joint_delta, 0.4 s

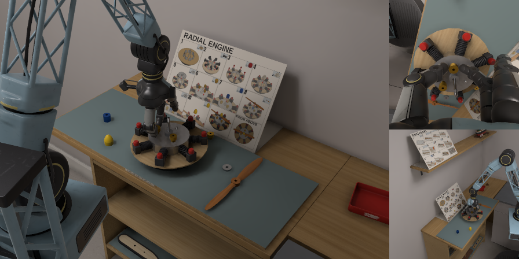R joints 12 18 1 130 2 28 -17, 547 -94 1014, 7 1 -100, 100 6 7, 23, tips 0 -25 176, 30 102 174, 0 22 178, -30 104 172. Torso joints 560. Base. Camera -526 -552 1844, 77 24 -59, 31 -95 1

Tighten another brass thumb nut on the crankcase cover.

R601505612499426503117491t500505498i500521484m500491497r500518487 B500500500
